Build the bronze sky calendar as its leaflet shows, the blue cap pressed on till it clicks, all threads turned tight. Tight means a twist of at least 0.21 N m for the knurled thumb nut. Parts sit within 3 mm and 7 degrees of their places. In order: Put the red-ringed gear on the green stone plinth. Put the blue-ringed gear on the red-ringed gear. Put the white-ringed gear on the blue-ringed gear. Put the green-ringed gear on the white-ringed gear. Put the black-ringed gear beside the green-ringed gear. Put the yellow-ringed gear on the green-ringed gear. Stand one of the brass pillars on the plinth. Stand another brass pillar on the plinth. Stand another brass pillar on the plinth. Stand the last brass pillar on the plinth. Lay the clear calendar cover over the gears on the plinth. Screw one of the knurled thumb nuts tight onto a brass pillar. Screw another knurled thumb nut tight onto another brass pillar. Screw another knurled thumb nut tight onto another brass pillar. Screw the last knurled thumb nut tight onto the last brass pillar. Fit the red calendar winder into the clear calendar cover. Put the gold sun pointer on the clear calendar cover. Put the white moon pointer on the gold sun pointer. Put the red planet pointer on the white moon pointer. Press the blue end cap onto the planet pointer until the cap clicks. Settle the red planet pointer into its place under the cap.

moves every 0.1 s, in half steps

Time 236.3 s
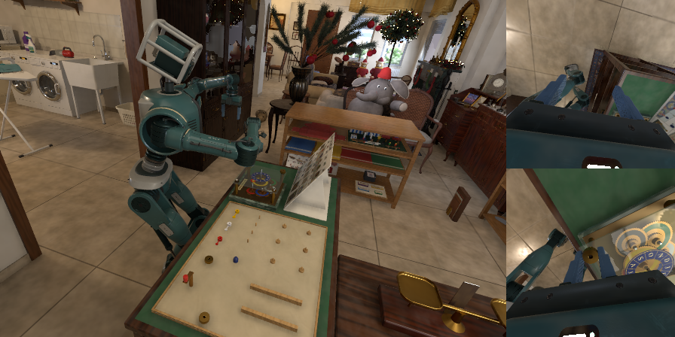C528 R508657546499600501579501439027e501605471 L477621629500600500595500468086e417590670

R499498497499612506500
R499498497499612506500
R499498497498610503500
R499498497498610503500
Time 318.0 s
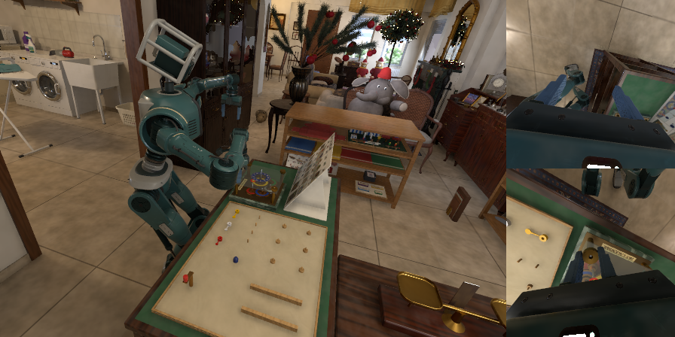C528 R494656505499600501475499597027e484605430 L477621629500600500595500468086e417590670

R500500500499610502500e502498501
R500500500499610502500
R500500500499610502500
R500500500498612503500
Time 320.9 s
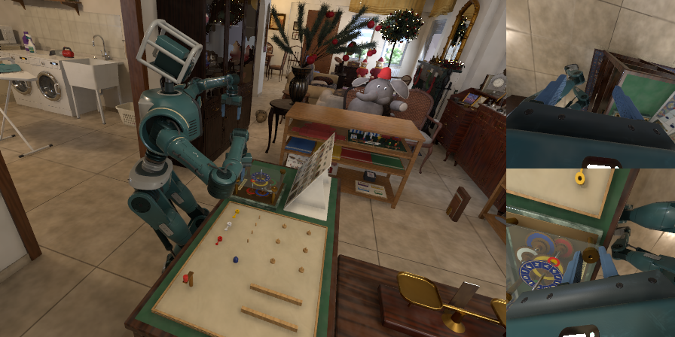C528 R494656505498600501401499483035e483614431 L477621629500600500595500468086e418590670

hold
R500502500500498500500
R498500499501466498500
R498500499499422497500
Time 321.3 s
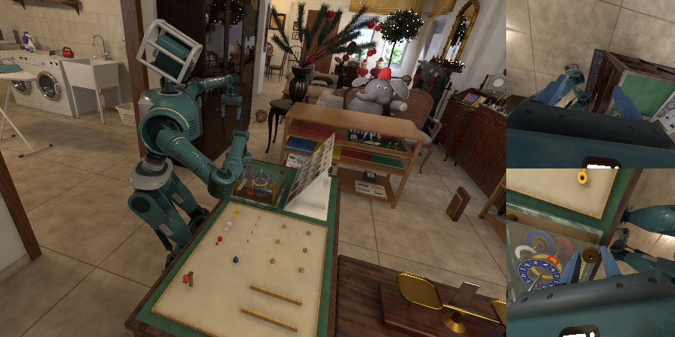C528 R494656505499600501404499473037e483614431 L477621629500600500595500468086e418590670

R500500500499396497500e503488499
R502500501501390498500
R502500501501390498500
R500500500499390497500
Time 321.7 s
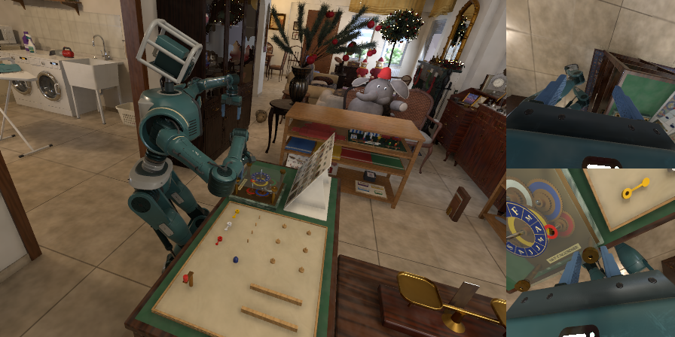C528 R494656505499600501454500411037e483612431 L477621629500600500595500468086e417590670

R500500500499388497500
R500500500501388498500e500488496
R500500500501388498500
R500500500501390498500
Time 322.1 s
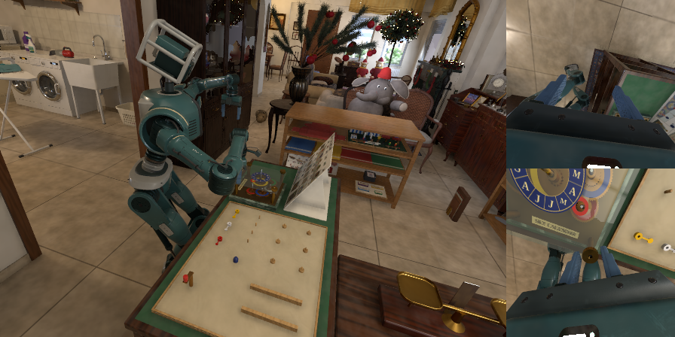C528 R494656505499600501536501407037e483610430 L477622629500600500595500468086e417590670

R500500500501390498500
R500500500499390497500
R500500500499390497500
R499500502501388498500e500488496
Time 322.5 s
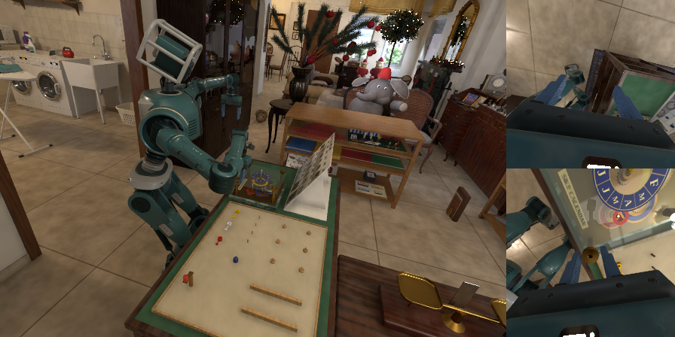C528 R494656505500600501594501465037e484608430 L477621629500600500595500468086e417590670

R500500500501390498500
R500498500501390498500
R500500500501388498500
R500500500501390498500
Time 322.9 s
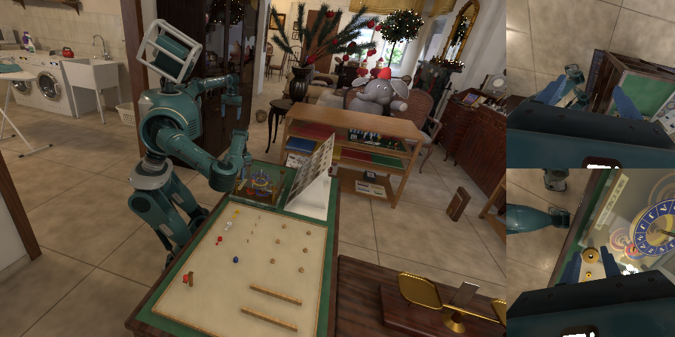C528 R494656505499600502588500547037e484607429 L477621629500600500595500468086e417590670

R500500500499390497500
R500500500499388497500
R500500500501388498500e501488498
R500500500501390498500
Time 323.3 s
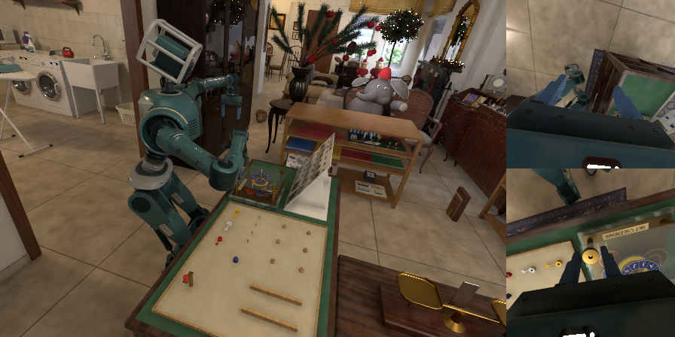C528 R494656505499600502523499597037e484605429 L477621629500600500595500468086e417590670

R500500500501390498500
R500500500499388497500
R500500500499390497500
R500500500501390498500
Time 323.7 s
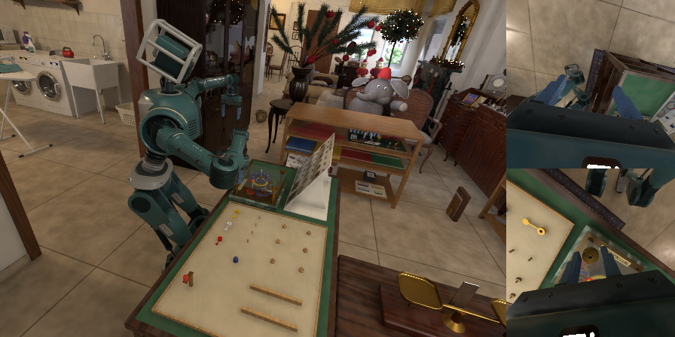C528 R494656505498600501443498582037e484604430 L477621629500600500595500468086e417590670

R500500500501422498500
R500500500500468500500
hold
hold
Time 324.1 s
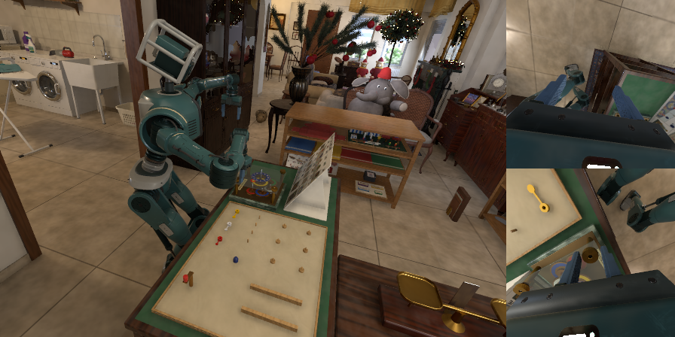C528 R494656505498600501418497557037e484604430 L477621629500600500595500468086e417590670

R500500500500500500463
hold
hold
hold
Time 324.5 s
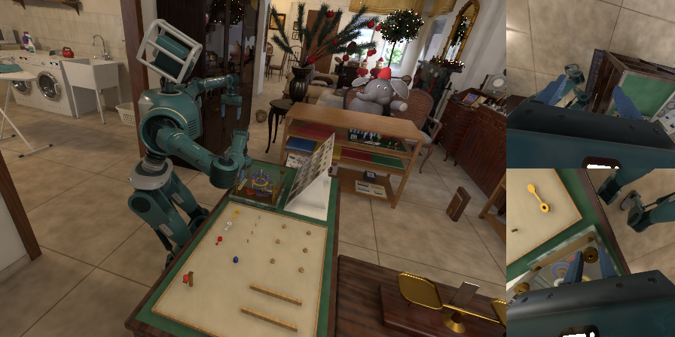C528 R494656505498600501418498557027e484604430 L477621629500600500595500468086e417590670

R498500499500502500500
R498500499500534500500
R498500499499580502500e501498503
R498500499498604503500
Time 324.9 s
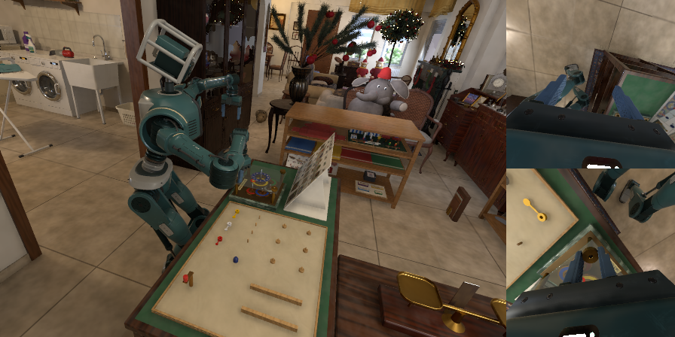C528 R494656505498600501438498578027e484604429 L477622629500600500595500468086e417590670

R498500499498610503500
R498500499498612503500
R498500499498610503500
R498500499498612503500
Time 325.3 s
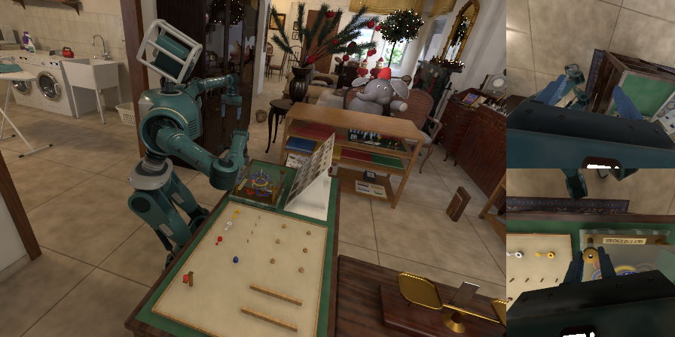C528 R494656505498600501517499599027e484605430 L477621629500600500595500468086e417590670

R498500499498612503500e501500503
R498500499498610503500
R498500499498610503500
R497500501498612503500
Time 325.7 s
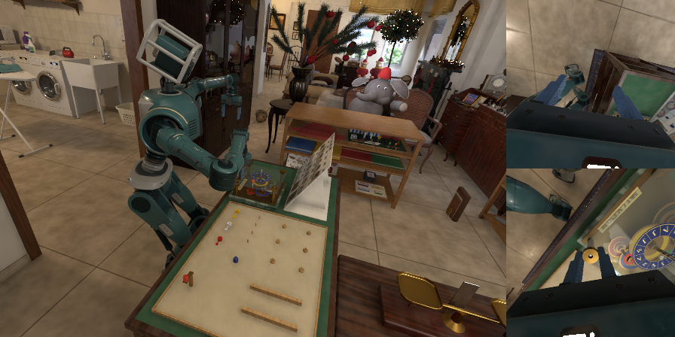C528 R494656505498600502585501552027e484606429 L477621629500600500595500468086e417590670

R497500501497610505500
R497500501499612506500
R497500501500610504500
R497500501500610504500e500498500
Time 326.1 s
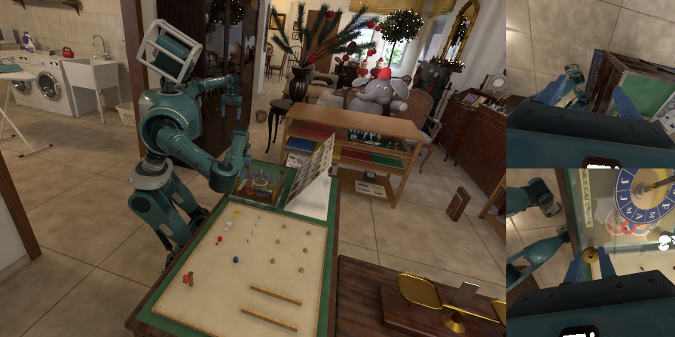C528 R494656505498600501596502471027e484608430 L477621629500600500595500468086e417590670

R497500501500612504500
R497500501500612504500
R500500500500612504500
R500500500500610504500
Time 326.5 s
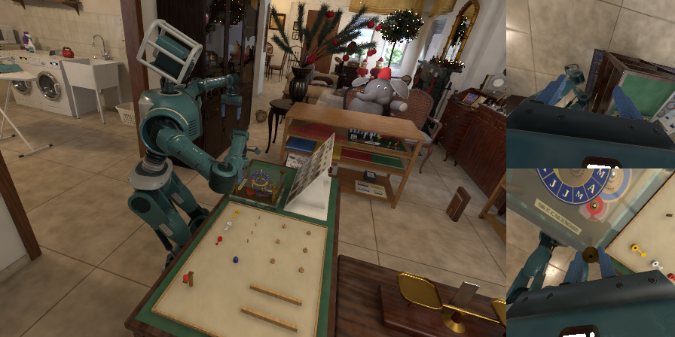C528 R494656505498600501542502409027e484608430 L477621629500600500595500468086e418590670

R500500500500610504500
R500498500501610503500
R500498500499612502500
R500498500498612503500
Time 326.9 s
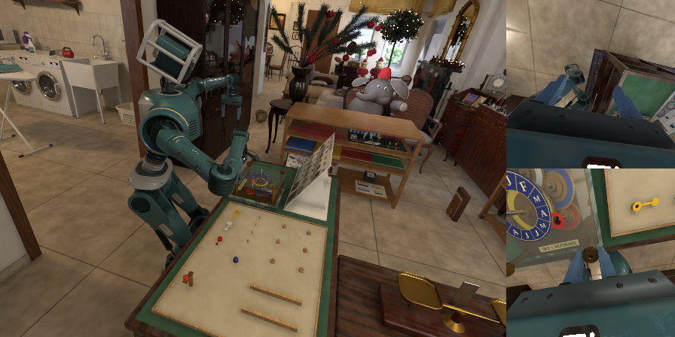C528 R494656505498600502460501408027e483611430 L477621629500600500595500468086e418590670

R500498500498612503500
R500498500498610503500e500502500
R498498499498608503500
R498500499499576502500
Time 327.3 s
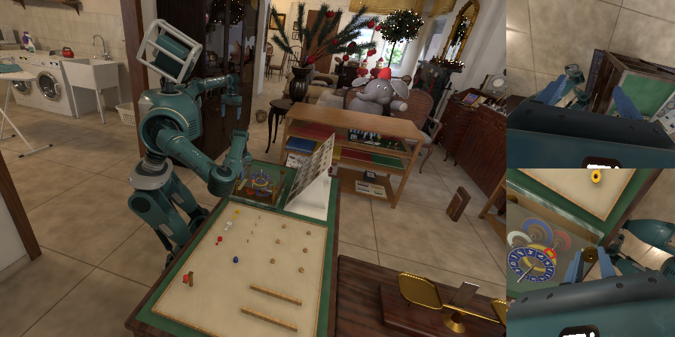C528 R494656505499600502405499469027e483612430 L477621629500600500595500468086e417590670

R498500499499534502500
hold
hold
R498500499499498502510
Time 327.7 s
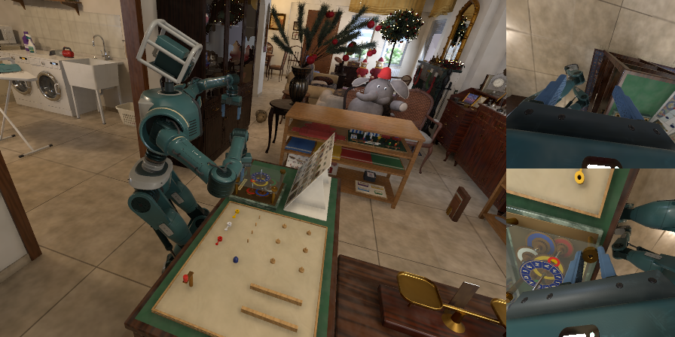C528 R494656505499600502401499484027e483613430 L477621629500600500595500468086e417590670

R498500499499498502509
hold
hold
hold
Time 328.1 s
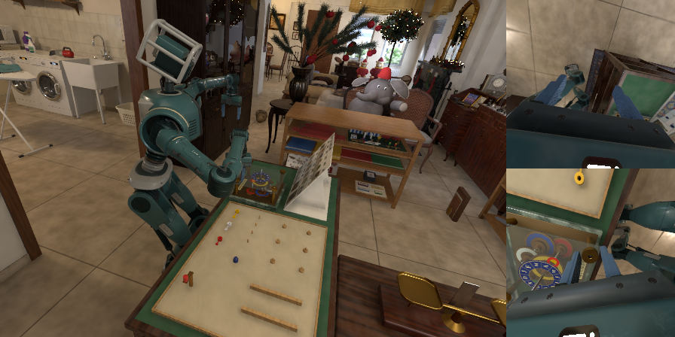C528 R493656505498600501401499483036e483613430 L477621629500600500595500468086e417590670

R502498501500466500500
R502498501501420498500
R500500500499396497500
R498502499499392497500
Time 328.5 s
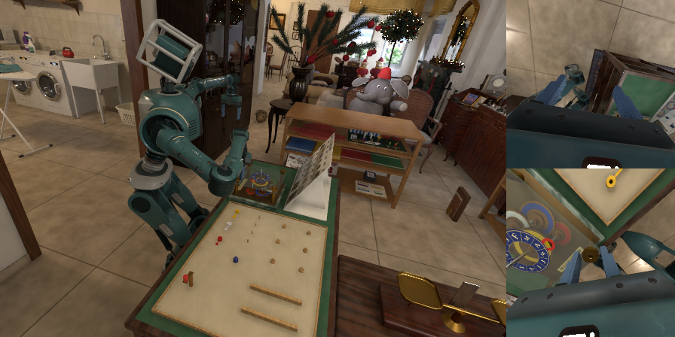C528 R493656505498600501428499430036e483612430 L477621629500600500595500468086e417590670

R500500500502388497500e500484496
R500500500502390497500
R500500500499390497500
R500500500499388497500
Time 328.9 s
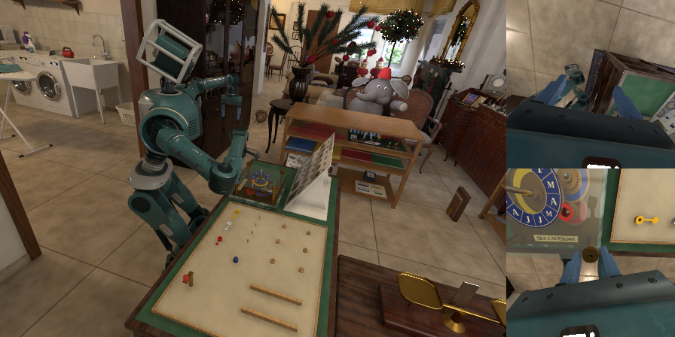C528 R494656505499600501505501400036e484609430 L477621629500600500595500468086e417590670

R500500500502390497500
R500500500502390497500
R500500500499390497500
R500500500499390497500
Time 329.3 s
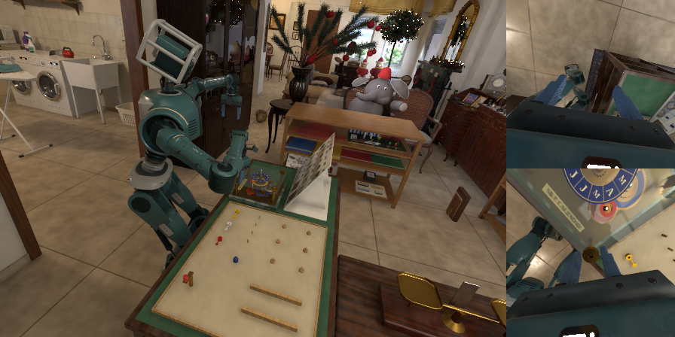C528 R493656505500600501578501437036e484608430 L477621629500600500595500468086e417590670

R500500500499390497500
R500500500500390496500e500484496
R500498500502388497500
R500498500501390498500
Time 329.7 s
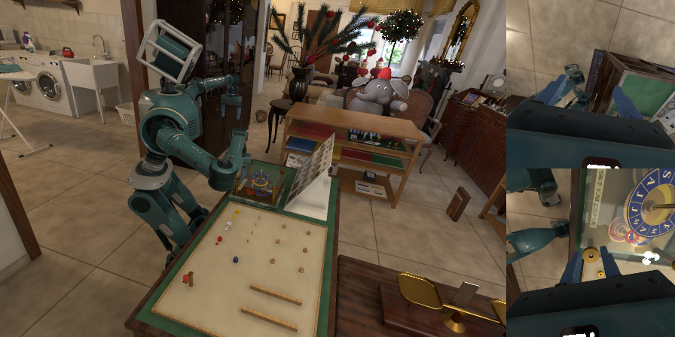C528 R494656505500600503599500517036e483606429 L477621629500600500595500468086e417590670

R500500500499388497500
R499500502499390497500
R499500502501390498500
R500500500501390498500
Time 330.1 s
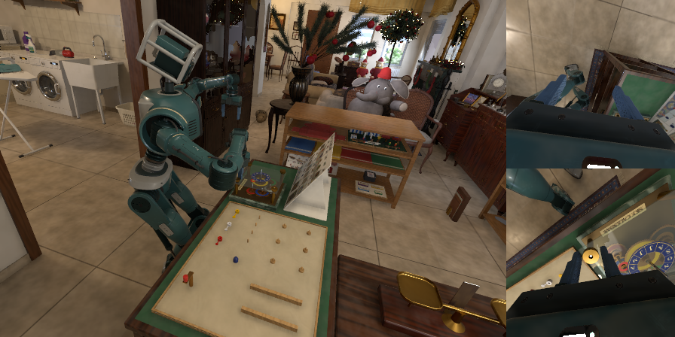C528 R493656505499600503553498585036e484605429 L477621629500600500595500468086e418590670

R501500498500388496500
R500500500500390496500e502490501
R500500500499390497500
R500500500499388497500
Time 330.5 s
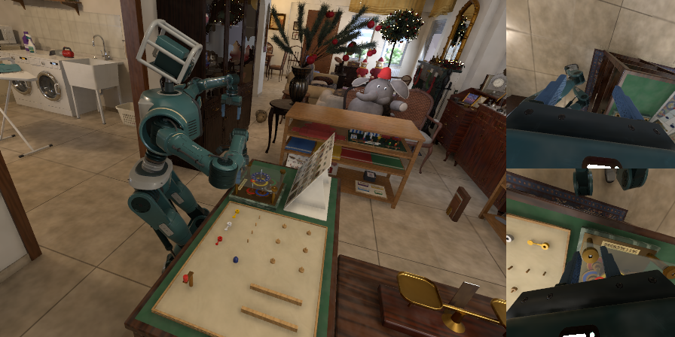C528 R493656505499600503472497596036e484603429 L477621629500600500595500468086e418590670

R500500500499388497500
R500500500501390498500
R500500500501422498500
R500500500501468498500
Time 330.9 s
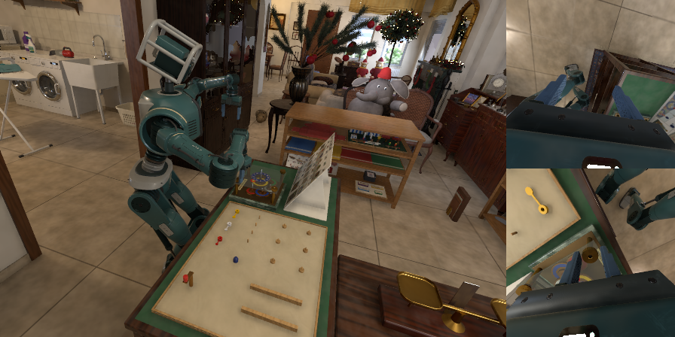C528 R493656505498600502419497558036e484603429 L477621629500600500595500468086e418590670

hold
hold
R500500500500500500464
hold
hold
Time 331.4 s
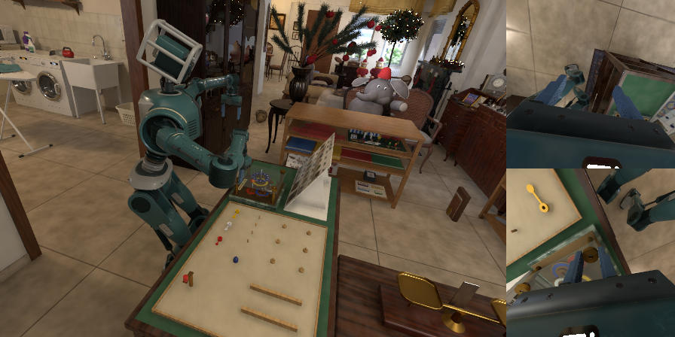C528 R494656505498600503418497558027e484603429 L477621629500600500595500468086e418590670

hold
R499500502499514502500
R499500502499556502500e502496501
R499500502500594504500
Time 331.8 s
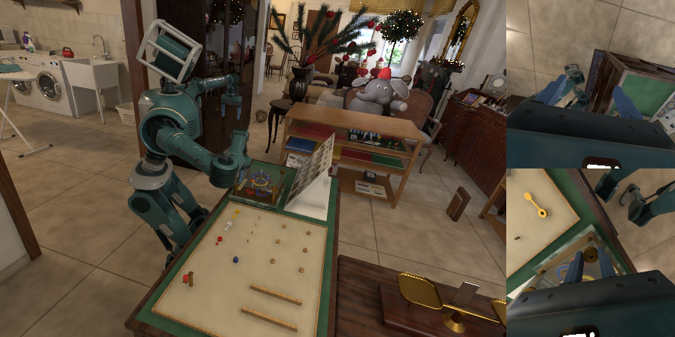C528 R494656505499600502430498572027e484603429 L477621629500600500595500468086e418590670

R499500502500610504500
R499500502500612504500
R499500502500610504500
R499500502501610505500
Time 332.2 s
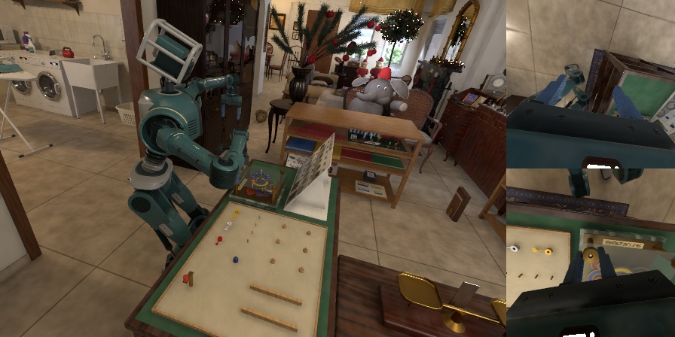C528 R494656505498600501507499600027e484604429 L477621629500600500595500468086e417590670

R499500502501612505500e498498496
R499500502501612503500
R500500500501610503500
R500500500500610504500
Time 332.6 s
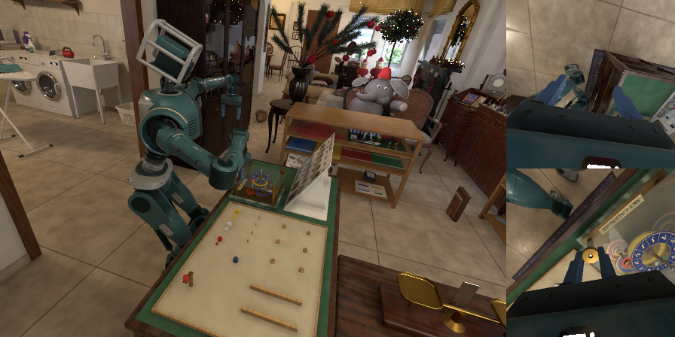C528 R494656505498600503579500561027e484605429 L477621629500600500595500468086e417590670

R500500500500610504500
R500500500497610505500
R498500499499610506500
R498500499500610504500
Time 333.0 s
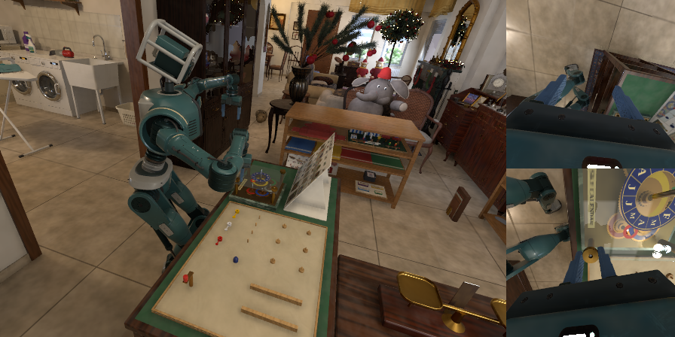C528 R494656505499600503598502481027e483606429 L477621629500600500595500468086e417590670

R498500499499612506500
R498500499499612506500e501504503
R497500501499612506500
R497500501500610507500
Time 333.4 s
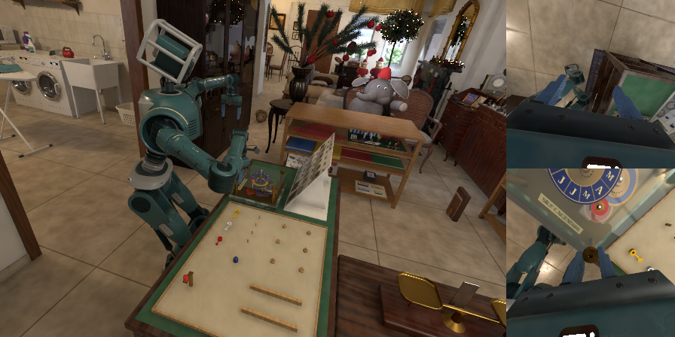C528 R494656505500600502551502414027e483608429 L477621629500600500595500468086e417590670

R497500501501610505500
R497500501501612505500e498502499
R497500501501612505500
R497500501501610505500
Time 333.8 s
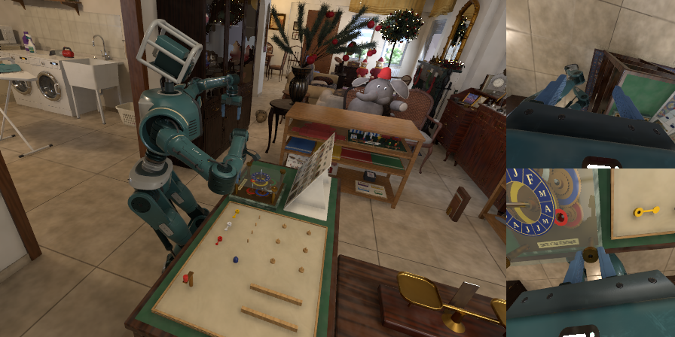C528 R494656505499600502469502405027e483609429 L477622629500600500595500468086e417590670

R499500502500612504500
R499500502500610504500
R500500500500610504500
R500500500500598504500
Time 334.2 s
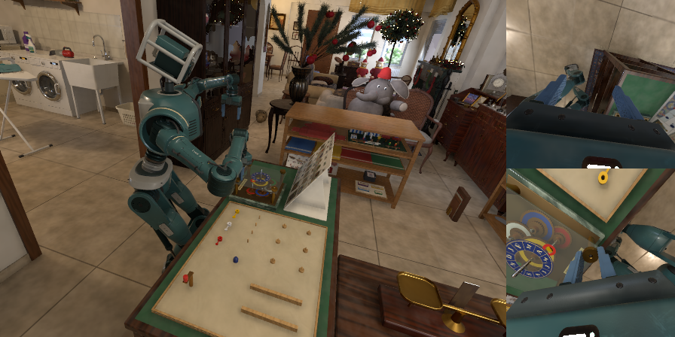C528 R494656505499600502409500460027e483611430 L477621629500600500595500468086e417590670

R500500500501556503500
hold
hold
R500500500499500502510
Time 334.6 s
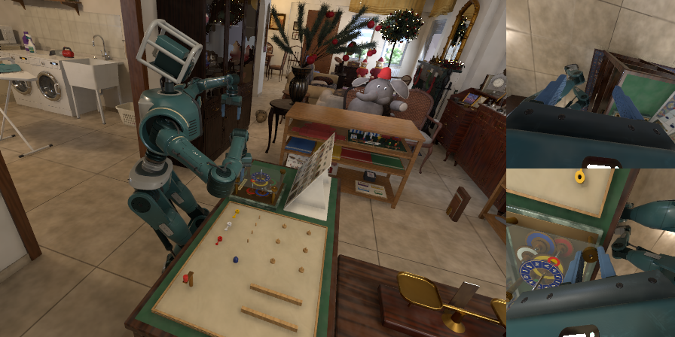C528 R494656505499600503401499483027e483612430 L477621629500600500595500468086e417590670

hold
hold
hold
R499500502500498500500
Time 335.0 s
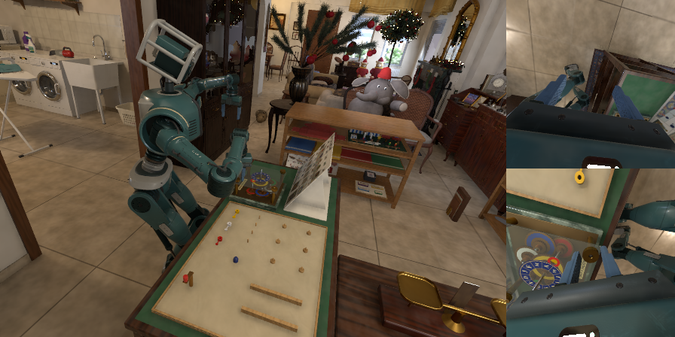C528 R494656505498600502401499483037e483612430 L477621629500600500595500468086e417590670

R499500502501466498500e501490498
R500500500499420497500
R501498498500394496500
R500500500500388496500
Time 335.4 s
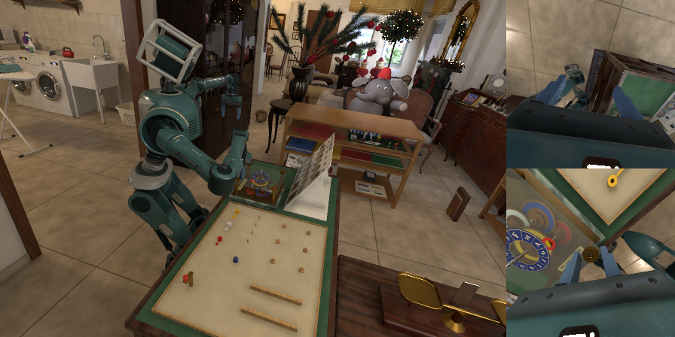C528 R494656505499600502429501429037e483610430 L477621629500600500595500468086e417590670

R498500499500386496500
R500500500499388497500
R500500500499388497500
R500500500502388497500e499488495
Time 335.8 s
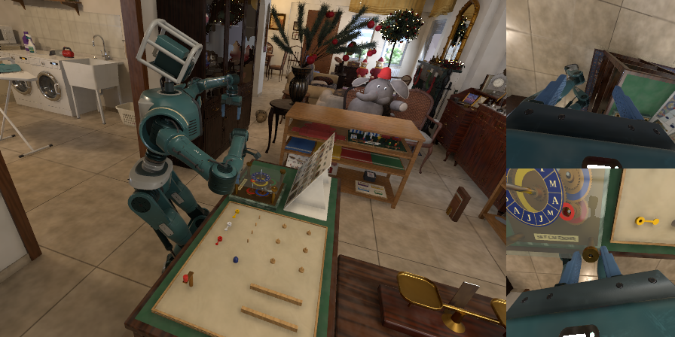C528 R493656505499600502507502400037e483609430 L477621629500600500595500468086e417590670

R500500500502386497500
R500500500500386496500
R500500500500388496500
R500498500500388496500
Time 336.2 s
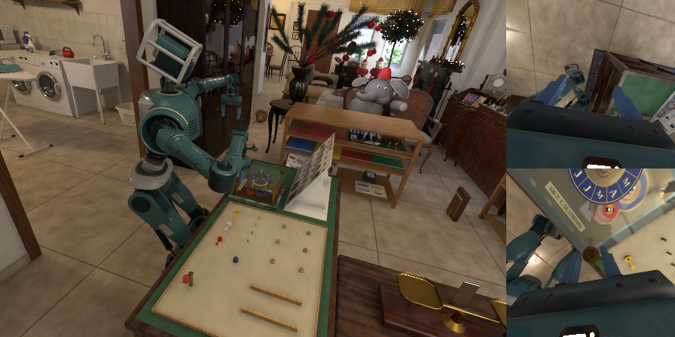C528 R494656505499600503581502441037e483607429 L477621629500600500595500468086e417590670

R500500500500388496500
R500500500500386496500e501488498
R500500500499388497500
R500500500499386497500
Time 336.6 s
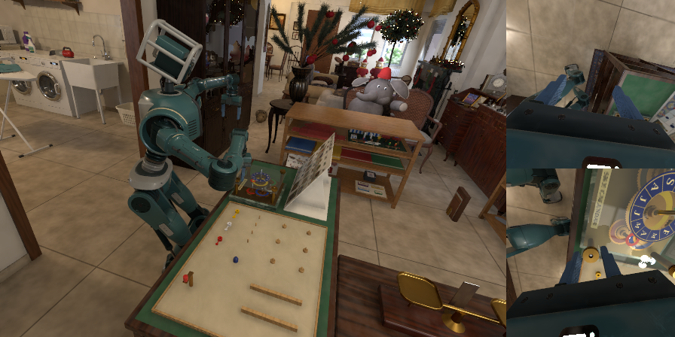C528 R494656505499600503597500523037e484605429 L477621629500600500595500468086e418590670

R500500500502388497500
R500500500502386497500
R500500500500386496500
R500500500500388496500e502488504
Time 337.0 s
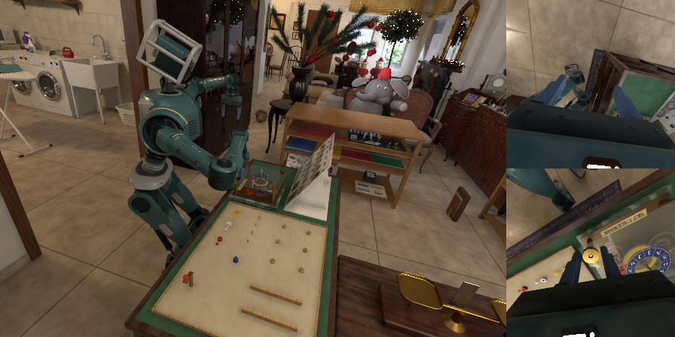C528 R494656505499600503545497589037e483605428 L477621629500600500595500468086e418590670

R500500500499422497500
R500500500500468500500
R500500500500494500500
hold
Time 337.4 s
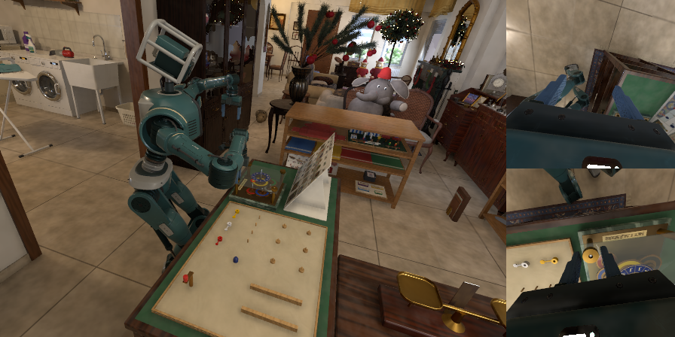C528 R494656505499600503522497598037e484603429 L477621629500600500595500468086e417590670

R500500500500500500464
hold
hold
hold
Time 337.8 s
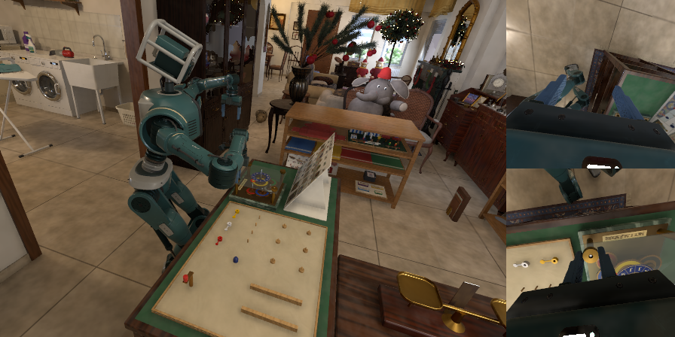C528 R493656505499600503522497598027e484603429 L477621629500600500595500468086e417590670

R500500500500502500500
R500500500499532502500
R500500500499572502500
R500500500500594504500
